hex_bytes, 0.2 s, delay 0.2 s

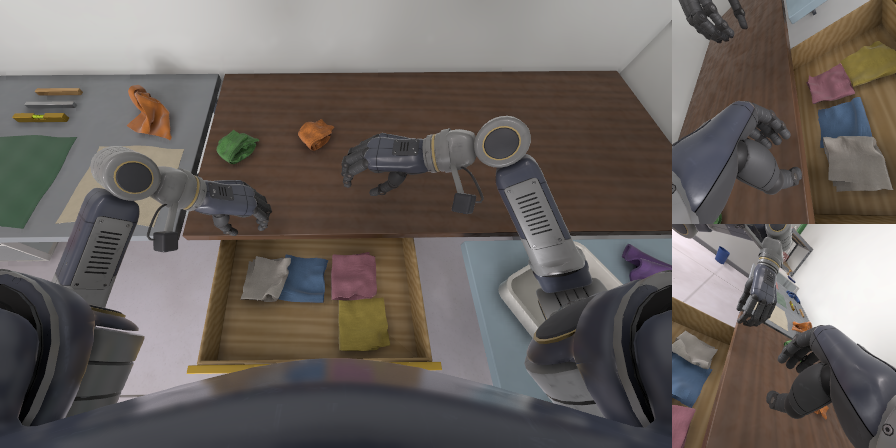R 51 441 307, -38 92 8, -90 -39 20, 40, tips 15 19 125, 21 74 125, 4 74 125, -13 75 122, -28 77 109. L -187 519 254, -4 100 -1, -95 -5 -32, 41, tips 15 -19 125, 21 -74 125, 4 -75 125, -13 -75 121, -28 -77 109. Base. Head 0 63. Camera 1413, 0 89 45, 100 0 0

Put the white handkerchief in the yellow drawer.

80180480180080080094880080080080080080080080080080080080080080080065E8577B382A80671E949800800800800800800800800800800800800800800800800800800800800
